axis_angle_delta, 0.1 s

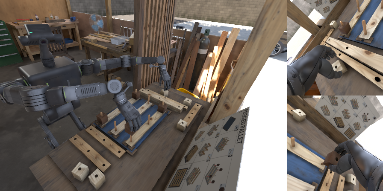R 610 102 184, 0 -2 -100, 100 7 0, 45, tips 15 17 125, 21 76 126, 5 77 126, -13 77 122, -27 72 109. L 478 635 115, 0 -1 -100, -90 44 0, 60, tips 15 -9 125, 21 -84 126, 4 -85 126, -13 -84 122, -28 -87 109. Base. Camera 944 -272 726, -48 66 -58, 78 62 5

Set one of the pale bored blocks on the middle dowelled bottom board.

right position: 0.0 0.0 -0.1; rotation: 0.42 -0.56 -0.71 0.2; gripper: 3.0; thumb: 0.1 2.2 -0.4; index: -0.1 -1.2 -0.2; middle: 0.0 -0.7 -0.2; ring: 0.0 -0.2 0.0; little: 0.0 0.0 0.0
left position: 1.0 1.5 -1.4; rotation: 0.09 -0.01 1.00 4.5; gripper: 6.1; thumb: 0.0 0.0 0.0; index: 0.0 0.0 0.0; middle: 0.0 0.0 0.0; ring: 0.0 0.0 0.0; little: 0.0 0.0 0.0
base: 0.0 0.0 0.0
